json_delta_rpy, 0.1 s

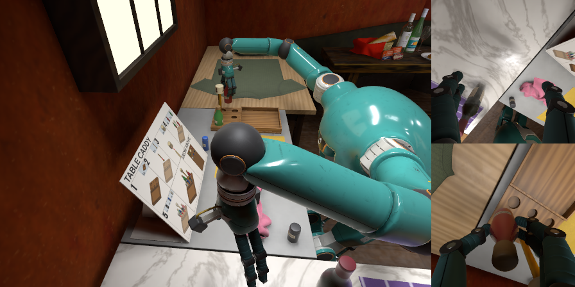R 509 -473 127, -2 3 -100, -47 88 3, 36, tips 0 -27 145, 12 27 147, -12 26 147. L 498 467 267, 0 -1 -100, 47 -88 1, 126, tips 0 75 145, 12 -74 147, -12 -74 147. Base. Camera 510 730 711, 5 -79 -61, -100 -3 -4

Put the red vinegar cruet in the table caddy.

{"right": {"position": {"x": 8.3, "y": 3.4, "z": -7.6}, "rotation": {"roll": -0.2, "pitch": 0.1, "yaw": 4.1}, "grip": 0.17}}
